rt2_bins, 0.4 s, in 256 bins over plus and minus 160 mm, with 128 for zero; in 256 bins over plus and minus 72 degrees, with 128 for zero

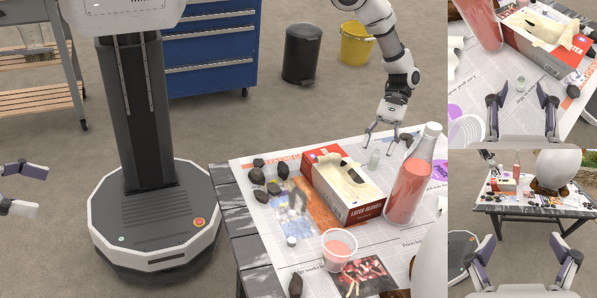R 646 -209 283, 13 88 -46, 99 -6 15, 96. L 483 618 66, 53 -54 -65, -71 -70 0, 55. Camera 1215 -38 803, -74 21 -64, 27 96 0

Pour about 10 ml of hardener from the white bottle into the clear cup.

0 128 128 128 128 128 128 0 135 121 119 128 128 128 134
